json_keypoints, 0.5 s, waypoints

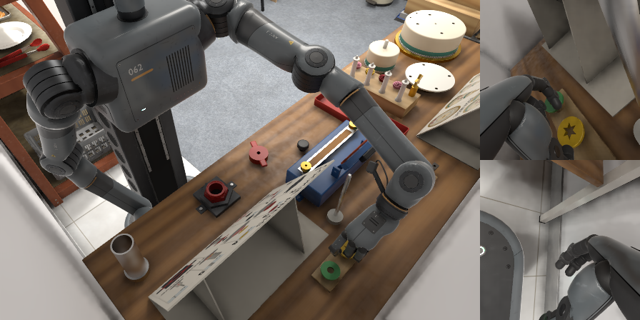R 95 -216 371, -47 5 -88, 69 -61 -40, 66, tips 16 5 124, 27 88 125, 6 88 125, -13 40 67. L 670 80 848, 1 -1 -100, 13 99 -1, 33, tips 17 -12 111, 27 -81 112, 6 -43 75, -13 -40 67. Base. Camera 764 -356 1621, -47 44 -77, 70 71 -2
{"right": {"points": [151.0, -222.0, 477.2, 65.3, -190.0, 388.3, 124.9, -242.6, 354.1], "thumb": [16.3, 5.2, 123.5], "index": [27.3, 88.0, 124.6], "middle": [5.6, 88.3, 124.6], "ring": [-13.1, 40.4, 66.5]}, "left": {"points": [669.3, 81.1, 968.3, 673.5, 106.3, 848.1, 666.8, 53.3, 848.6], "thumb": [17.2, -12.1, 110.8], "index": [27.0, -80.6, 111.9], "middle": [5.6, -43.4, 75.0], "ring": [-13.1, -40.3, 67.1]}, "base": [0.0, 0.0, 0.000]}

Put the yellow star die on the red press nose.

{"right": {"points": [151.1, -221.9, 477.2, 65.1, -189.7, 388.4, 125.3, -242.8, 353.9], "thumb": [16.3, 5.3, 123.5], "index": [27.8, 88.1, 124.6], "middle": [5.6, 88.4, 124.6], "ring": [-13.2, 40.4, 66.6]}, "left": {"points": [670.8, 80.0, 948.0, 674.9, 106.3, 827.9, 667.8, 52.4, 828.2], "thumb": [17.2, -11.6, 112.0], "index": [27.0, -80.5, 111.5], "middle": [5.6, -44.2, 75.4], "ring": [-13.1, -39.5, 66.6]}, "base": [-0.3, 0.0, -0.001]}
